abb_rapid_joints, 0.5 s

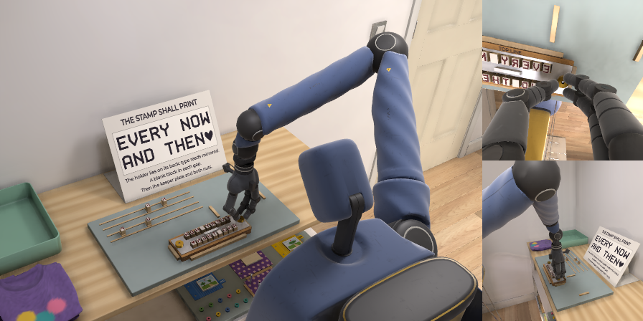R joints 127 32 -127 125 -60 17 -102, 619 -147 81, -1 0 -100, 16 -99 0, 7, tips 0 -18 177, 15 11 178, -15 11 178. Torso joints 551. Base. Camera -498 650 1310, 66 -46 -60, -54 -84 6
MoveAbsJ [127.0,31.6,-127.4,125.2,-59.9,16.6,-101.8], vmax, fine, tool0;
g_MoveTo 6.9;
Set_thumb [0.0,-18.4,176.8];
Set_index [15.2,10.5,178.4];
Set_middle [-15.2,11.4,178.5];
Set_torso [550.6];
Set_base [0.0,0.0,0.0];

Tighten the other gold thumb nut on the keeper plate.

MoveAbsJ [129.6,30.0,-131.0,125.3,-56.2,17.4,-157.6], vmax, fine, tool0;
g_MoveTo 7.0;
Set_thumb [0.0,-18.2,176.5];
Set_index [15.2,11.1,178.0];
Set_middle [-15.2,11.0,178.3];
Set_base [-0.1,0.0,0.0];
